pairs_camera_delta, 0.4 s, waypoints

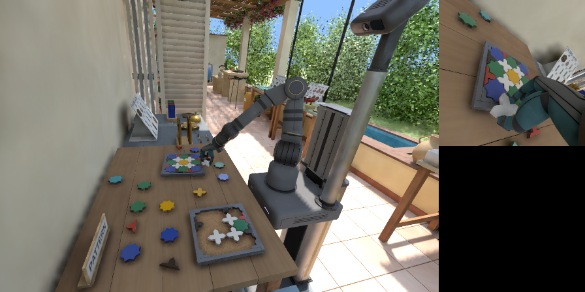R -65 81 991, -7 90 44, -90 -25 37, 14, tips 13 20 104, 13 57 105, 5 37 53. Base. Camera 561, 7 -90 -43

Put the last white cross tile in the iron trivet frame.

position x=+3 y=+79 z=-162 rotation rx=-0.5 ry=+1.9 rz=+1.1 grip=-14 thumb thumb_x=+0 thumb_y=+8 thumb_z=-2 index index_x=+1 index_y=-8 index_z=-2 middle middle_x=+0 middle_y=+0 middle_z=+0
